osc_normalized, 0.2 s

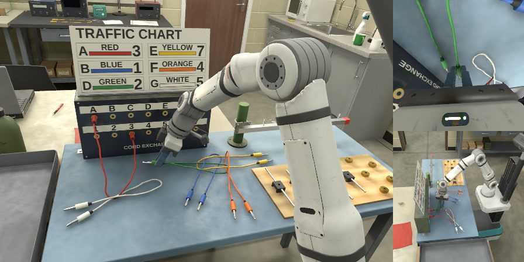R 597 190 905, 13 39 -91, -95 31 0, 13. Base. Camera -108 362 1464, 79 -33 -52, -34 -94 8

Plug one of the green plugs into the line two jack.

[-0.014, 0.039, 0.285, -0.001, -0.002, -0.143, 1.00, 0.000, 0.000, 0.000]
